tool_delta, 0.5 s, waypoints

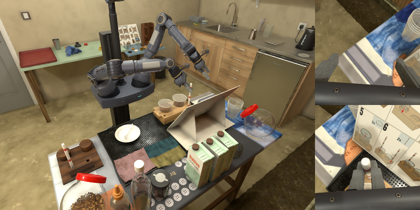R 214 593 1012, 67 73 -14, -20 0 -98, 11. L 368 576 1198, 65 74 -14, -21 0 -98, 104. Base. Camera 782, 0 58 82, 100 0 0

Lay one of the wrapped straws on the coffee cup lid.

R491500510500500500498 L500500500 B500500500
